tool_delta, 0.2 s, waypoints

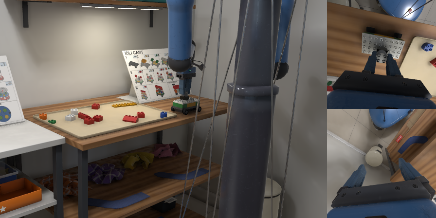R 457 372 1886, 0 100 0, -100 0 -1, 94. L 122 388 1896, 0 100 0, -71 0 -71, 30. Base. Camera 487, 1 25 97, 100 -4 0

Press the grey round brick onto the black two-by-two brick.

R500500500 L501501501499500500515
